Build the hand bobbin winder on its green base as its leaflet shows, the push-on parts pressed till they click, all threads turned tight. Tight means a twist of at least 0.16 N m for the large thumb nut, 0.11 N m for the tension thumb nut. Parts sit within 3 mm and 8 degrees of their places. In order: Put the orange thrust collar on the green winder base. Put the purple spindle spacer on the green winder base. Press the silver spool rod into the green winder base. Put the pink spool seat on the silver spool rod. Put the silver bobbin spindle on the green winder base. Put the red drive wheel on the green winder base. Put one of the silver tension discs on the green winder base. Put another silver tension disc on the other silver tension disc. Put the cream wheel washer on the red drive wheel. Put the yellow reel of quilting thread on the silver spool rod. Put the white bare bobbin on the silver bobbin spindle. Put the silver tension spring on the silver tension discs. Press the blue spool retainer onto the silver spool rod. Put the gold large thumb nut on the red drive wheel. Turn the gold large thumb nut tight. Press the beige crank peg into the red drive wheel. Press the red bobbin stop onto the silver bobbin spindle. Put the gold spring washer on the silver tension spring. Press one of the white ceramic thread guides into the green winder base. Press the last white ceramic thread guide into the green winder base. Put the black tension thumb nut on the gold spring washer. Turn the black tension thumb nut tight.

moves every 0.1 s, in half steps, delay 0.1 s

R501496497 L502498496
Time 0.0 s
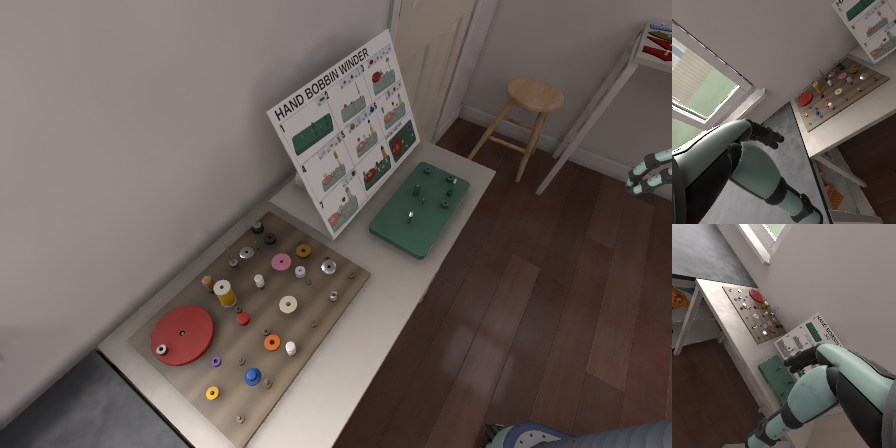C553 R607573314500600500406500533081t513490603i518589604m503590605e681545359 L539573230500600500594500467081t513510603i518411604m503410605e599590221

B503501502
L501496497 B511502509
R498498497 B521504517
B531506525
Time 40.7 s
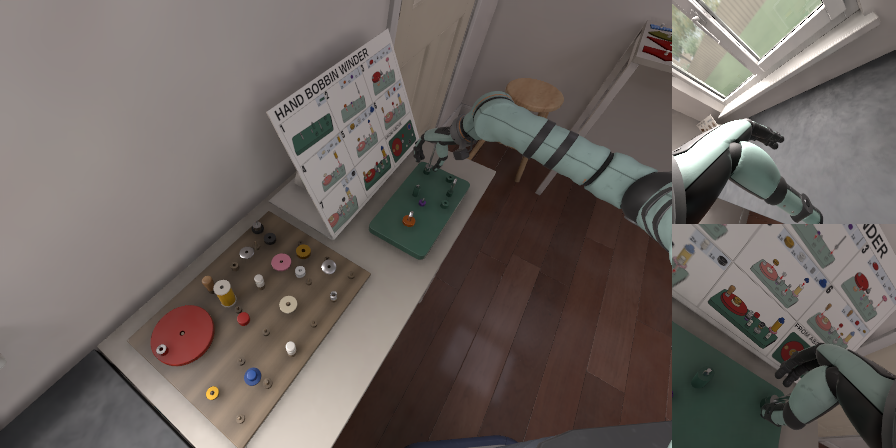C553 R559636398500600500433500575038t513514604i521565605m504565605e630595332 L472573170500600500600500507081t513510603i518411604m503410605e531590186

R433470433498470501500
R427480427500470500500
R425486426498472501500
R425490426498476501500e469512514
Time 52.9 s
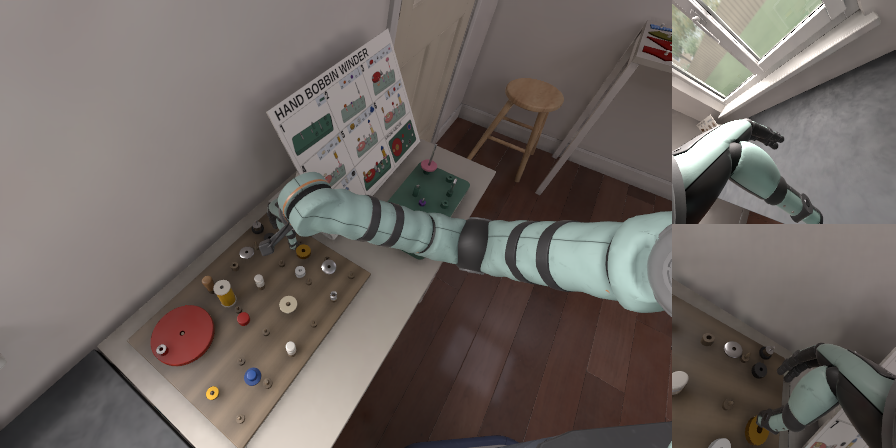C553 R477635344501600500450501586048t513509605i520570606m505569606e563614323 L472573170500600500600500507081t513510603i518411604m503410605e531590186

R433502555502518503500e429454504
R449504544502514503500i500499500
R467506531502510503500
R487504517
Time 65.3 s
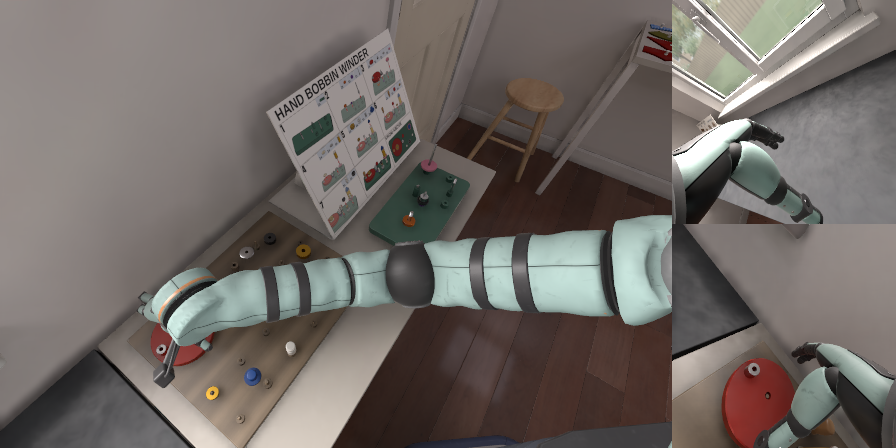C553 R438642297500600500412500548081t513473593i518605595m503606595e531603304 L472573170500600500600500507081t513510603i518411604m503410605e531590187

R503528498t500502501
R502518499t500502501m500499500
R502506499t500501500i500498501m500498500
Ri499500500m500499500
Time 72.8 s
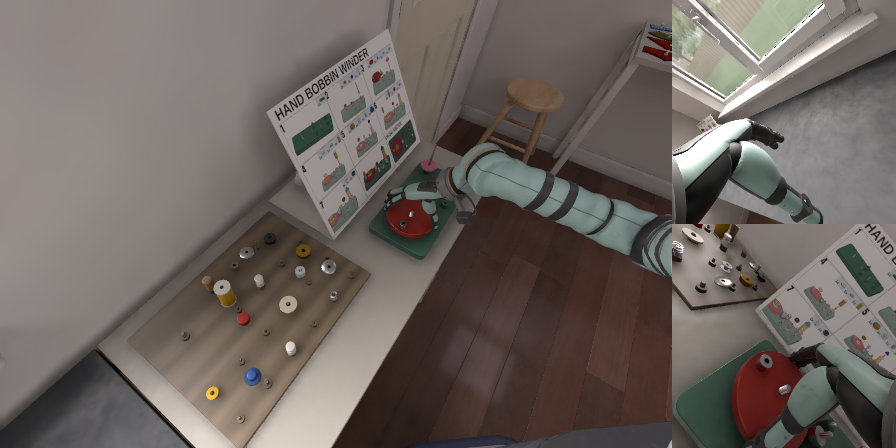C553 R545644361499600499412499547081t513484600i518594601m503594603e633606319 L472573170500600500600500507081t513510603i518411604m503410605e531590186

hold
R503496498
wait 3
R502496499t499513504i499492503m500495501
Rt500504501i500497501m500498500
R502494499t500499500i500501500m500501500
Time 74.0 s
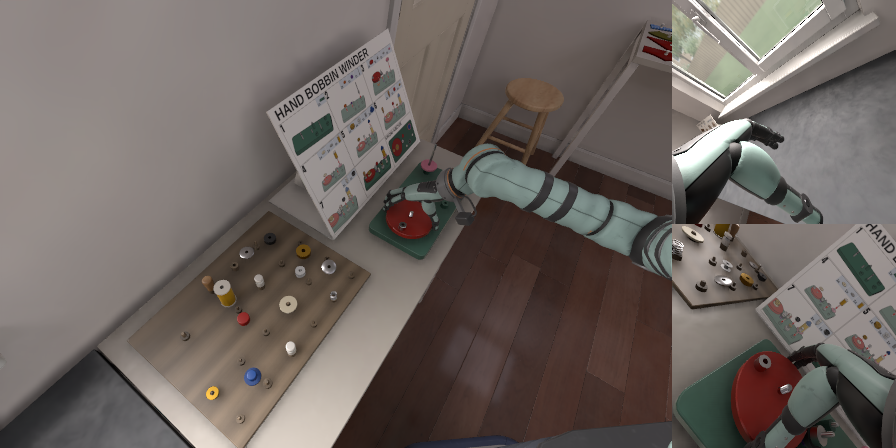C553 R545643361499600499412499547081t512482599i518597600m503597602e633606319 L472573170500600500600500507081t513510603i518411604m503410605e531590186

R491468492t500495496i500505496m500505496
R466458478498500501500t501496497e480498521
R438454462495500503500i500502499e459504533
R421464451492500502500e443510538
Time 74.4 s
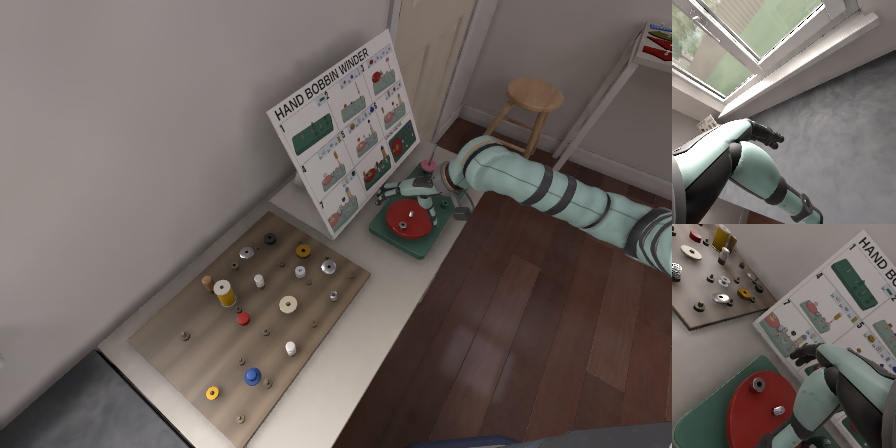C553 R540636358498600498412499547081t512477596i518602596m503602598e631605322 L472573170500600500600500507081t513510603i518411604m503410605e531590186

R412478447492500502500e430518534
R407488448493500504500e420522526
R405494449493500504500e414524520
R404496454493500504500e408522517
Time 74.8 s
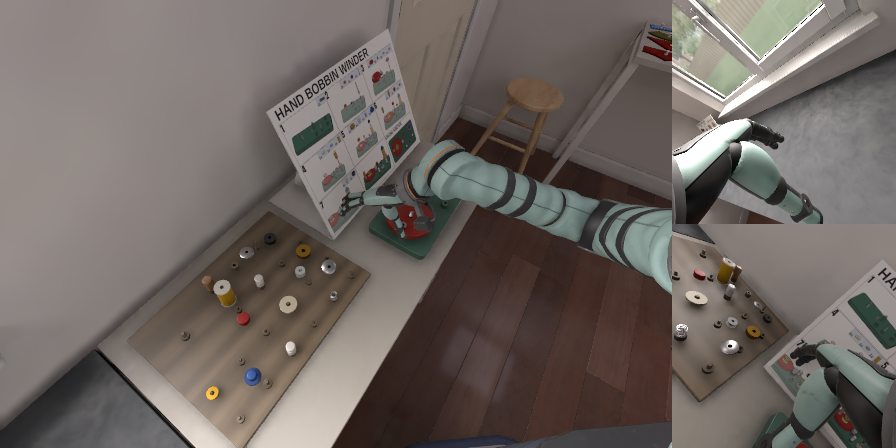C553 R520633346496600493412500548081t512477596i518602596m503602597e615608329 L472573170500600500600500507081t513510603i518411604m503410605e531590186

R402496462493500504500e403518512
R399494473493498504500t501499500e397514506
R395496482491498505500
R395496494491500505500
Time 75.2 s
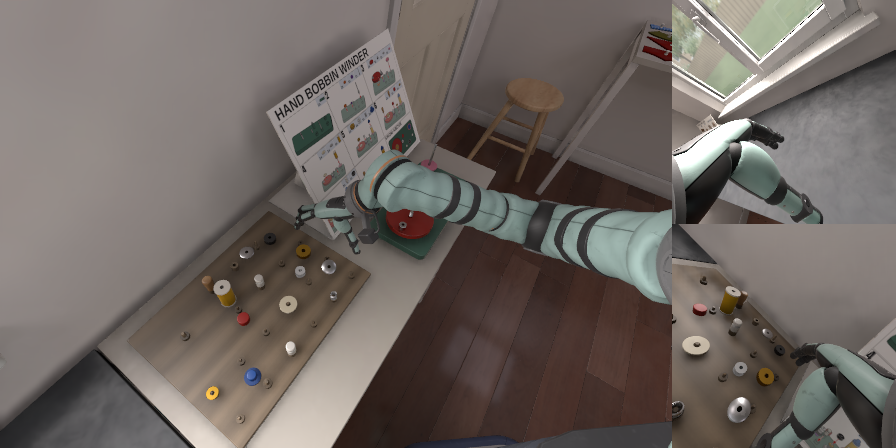C553 R497633338495599487412501547081t512477596i518602596m503602597e593612332 L472573170500600500600500507081t513510603i518411604m503410605e531590186

R395496503493500504500
R396498512493498504500
R402504518494498506500
R412518516496500505500
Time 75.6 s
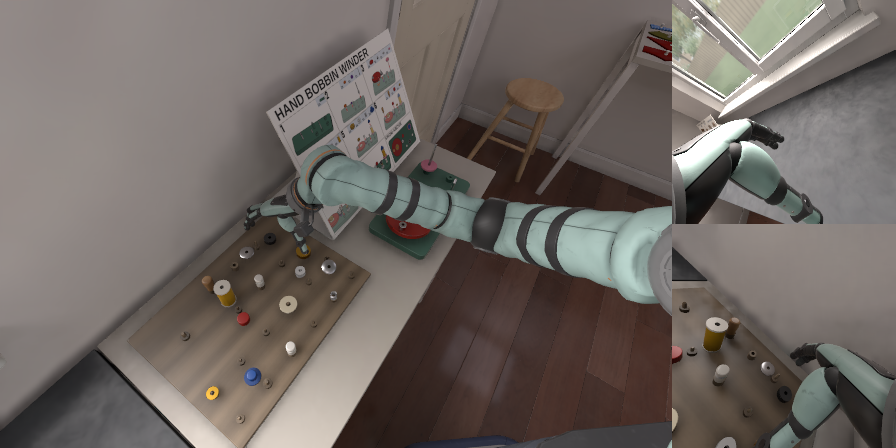C553 R473633339493598480411503546081t513476596i518602596m503602597e570610331 L472573170500600500600500507081t513510603i518411604m503410605e531590186

R426530513496500505500
R451536508
R477536504
R496522500
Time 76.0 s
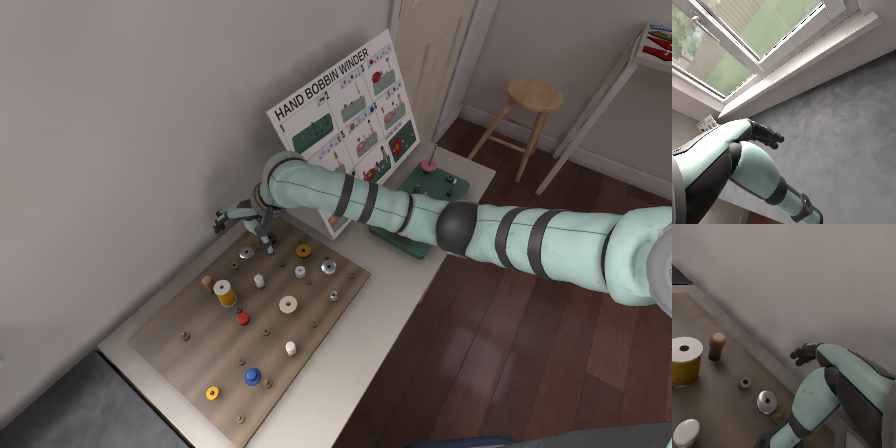C553 R458641341492597477411503546081t513476596i518602596m503602597e555607327 L472574170500600500600500507081t513510603i518411604m503410605e531590186

hold
hold
hold
hold
Rt500501501i499498502m500494502
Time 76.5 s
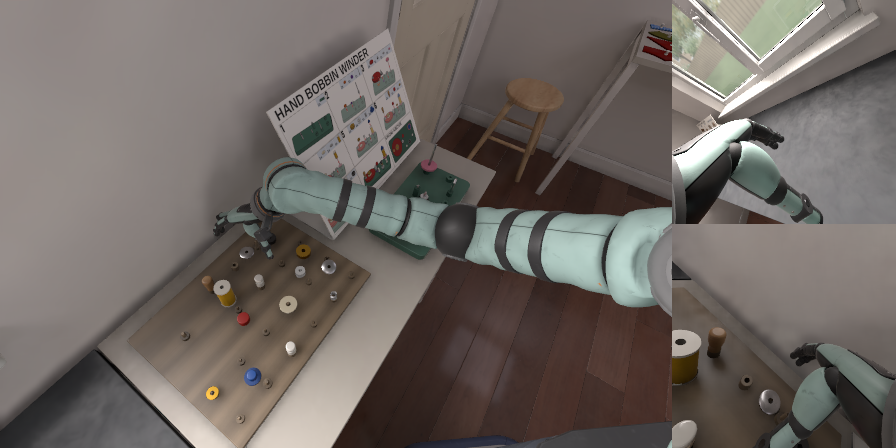C553 R458643341491597478411502546081t513476596i518602596m503602597e555608326 L472573170500600500600500507081t513510603i518411604m503410605e531590187

Rt500505504i497494505m500469502
R502496499t501509506i496490507m501444485
Rt502511506i496488506m502446468
Rt501509504m502468466
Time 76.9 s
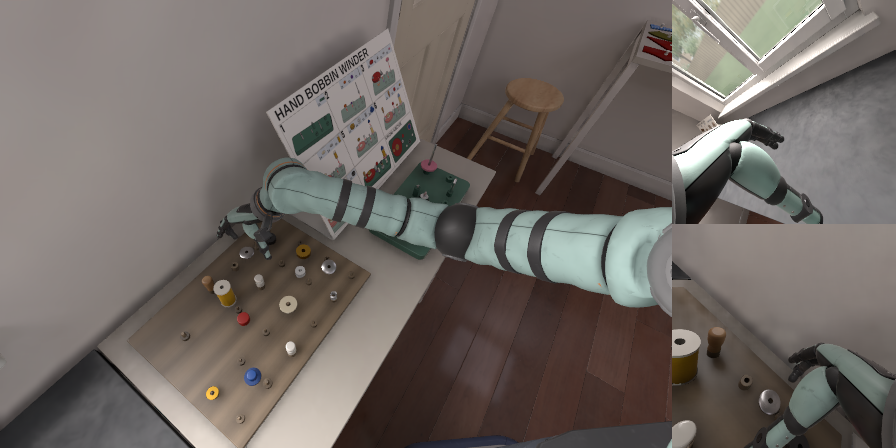C553 R458643341491597478411502546081t513482600i515595601m504556592e555608326 L472573170500600500600500507081t513510603i518411604m503410605e531590186

Rt499505502
hold
Rm500499497
Rt500503501i500497501
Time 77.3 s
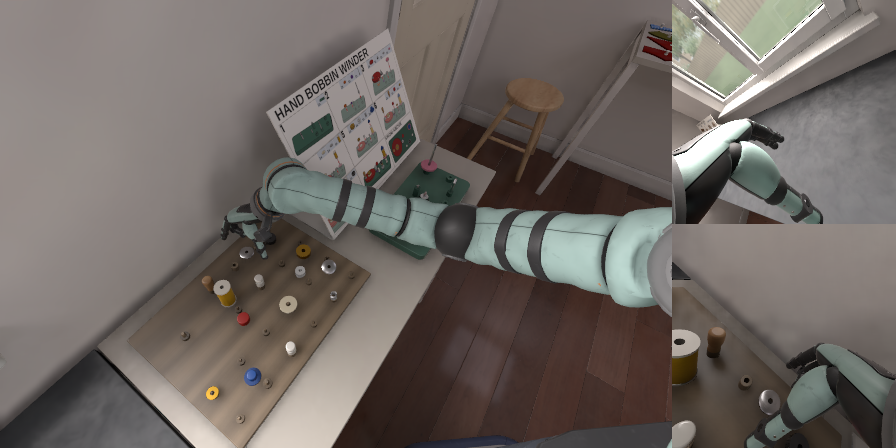C553 R458643341491597478411502546062t513489603i513589604m505537564e555608326 L472573170500600500600500507081t513510603i518411604m503410605e531590186

Rt500508501i500492501
R503498498t500511498i500489496
R502500499t500511493i500488490
Rt500512488i500489487
R502498496498500501500t500511489i500491491
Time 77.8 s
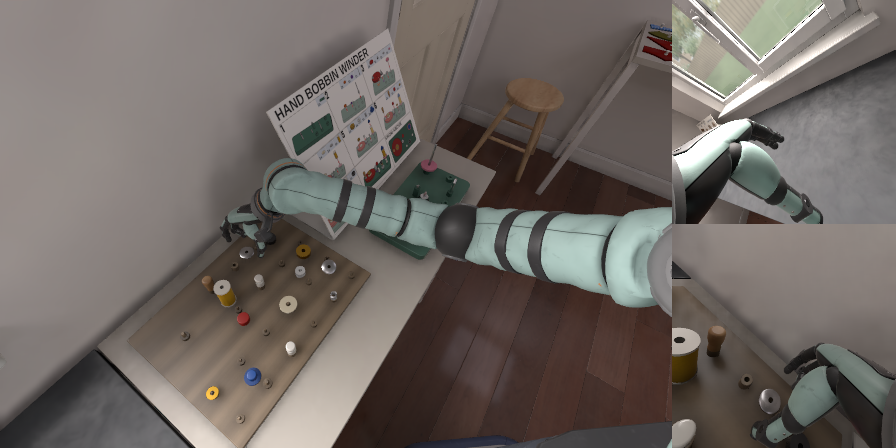C553 R458644341491597478411502546043t513501602i513575601m505536563e555608325 L472573170500600500600500507081t513510603i518411604m503410605e531590186

R502498496t500502499i500499500m500500499
R502498499t499504499i500497499m500500498
R502498499t500502497i500498498m500501500
Rt500502496m500500501
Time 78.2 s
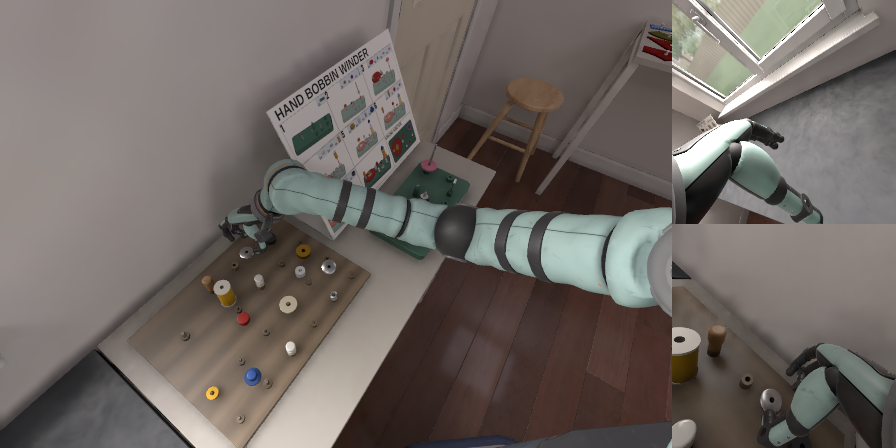C553 R458644341491597477411503546031t513509595i513568594m505536562e555608325 L472573170500600500600500507081t513510603i518411604m503410605e531590186

R502498496t500501497m500500501
R502500496t500501499
hold
R502498499
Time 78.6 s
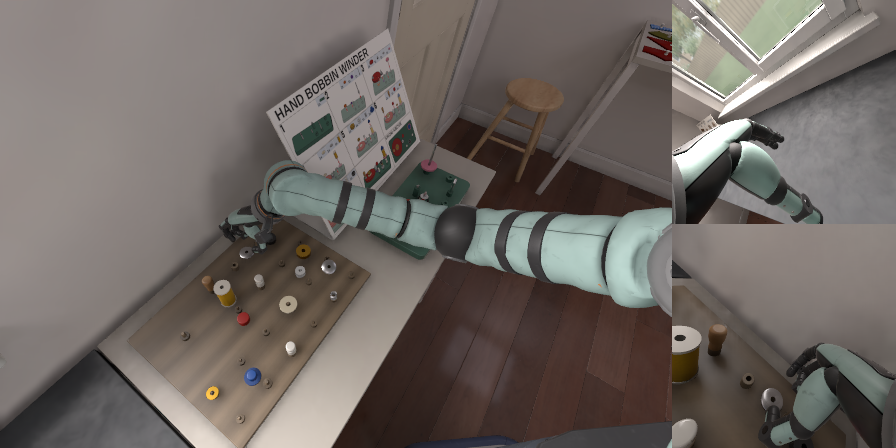C553 R458645341491597477411503546027t513512590i513566591m505537563e555608325 L472573170500600500600500507081t513510603i518411604m503410605e531590186

R502498499
R502498499
R503502498
R503514498
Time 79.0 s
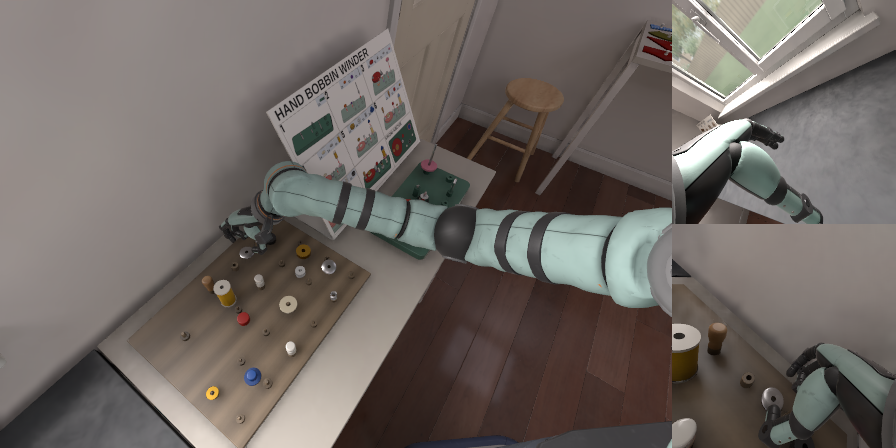C553 R458645341491597477411503546027t513512590i513566591m505537563e555608325 L472573170500600500600500507081t513510603i518411604m503410605e531590186

R503526498
R502528499
R502524499
R503512498
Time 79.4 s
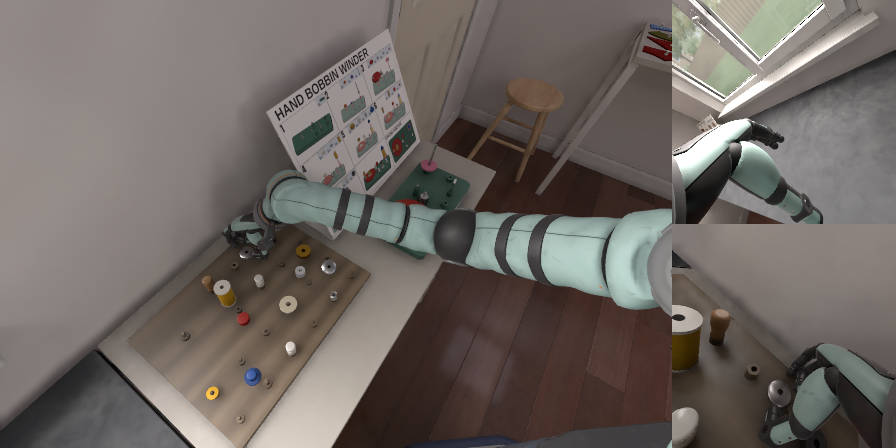C553 R458651341491597477411503546027t513512590i513566591m505537563e555610324 L472573170500600500600500507081t513510603i518411604m503410605e531590186

Rt501500500
Ri500500501
hold
Rt500502500i500498501
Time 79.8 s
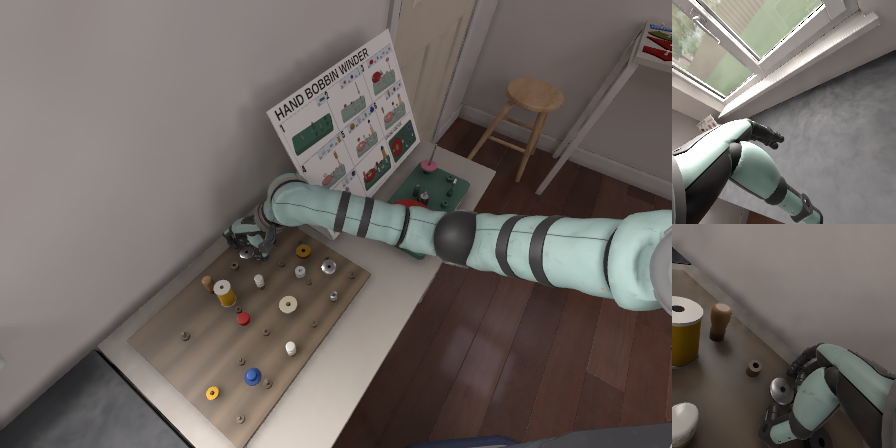C553 R458652341490597477411502546026t514513590i513566590m505537563e555610324 L472573170500600500600500507081t513510603i518411604m503410605e531590186

Rt500507500i500493501
R502504496t501511500i501489501
Rt501510500i501489501
Rt500498500i500500501
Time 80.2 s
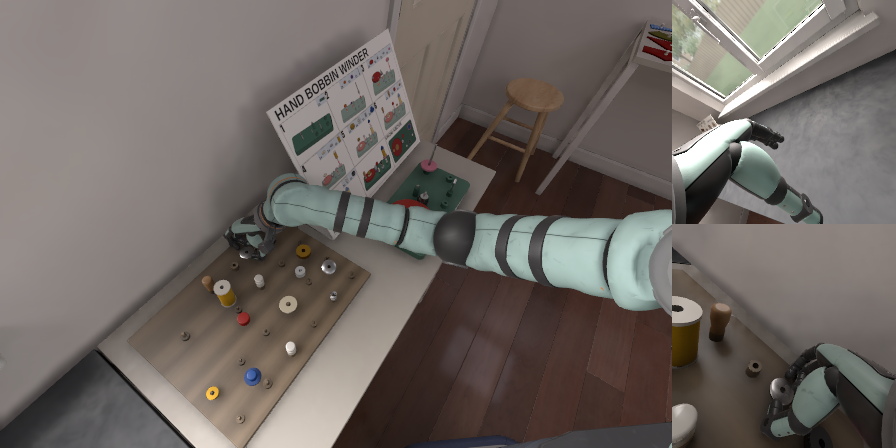C553 R458652341490597477411502546016t514520590i514559591m505537563e555610324 L472573170500600500600500507081t513510603i518411604m503410605e531590186

Rt499499500i500500499m500500498
Rm500500497
Rt500502500i500498500
Ri500497500m500500497
Rt500503500
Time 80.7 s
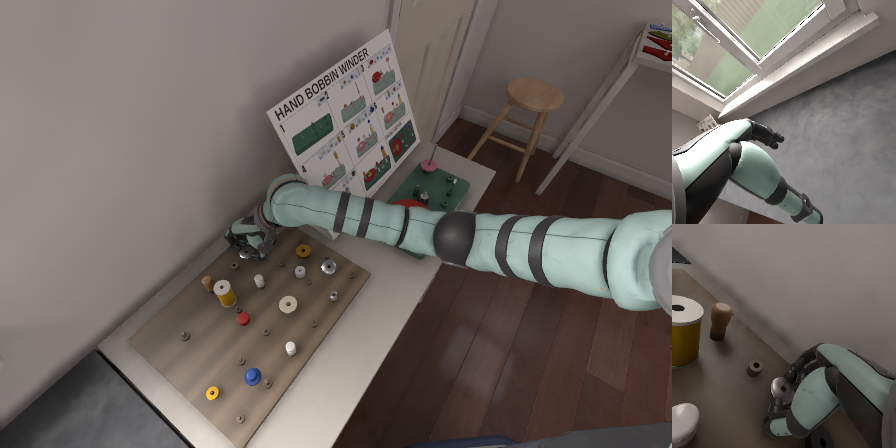C553 R458652341491597477411502546015t514520590i514559590m505537560e555610323 L472573170500600500600500507081t513510603i518411604m503410605e531590186

Ri500497500m500500497
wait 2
R503494498
R503484498
R503468498t500503500i501496500m500500499
